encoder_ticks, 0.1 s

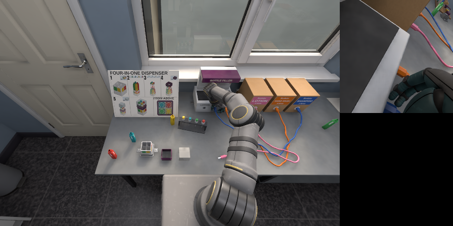R joints 28 75 43 59 -78 71 131, 604 -138 50, 18 13 -98, -22 -96 -17, 31, tips 13 17 104, 20 61 105, 6 61 105. Torso joints 588. Base. Head 0 52. Camera 15 158 773, 61 0 -79, 0 -100 0
2369,2897,2541,2722,1165,2858,3543,31,13,17,104,20,61,105,6,61,105,588,0,0,2048,2049,2640

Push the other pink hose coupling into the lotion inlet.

2379,2884,2544,2742,1165,2859,3546,30,12,17,104,20,62,105,6,61,105,588,0,0,2048,2049,2640
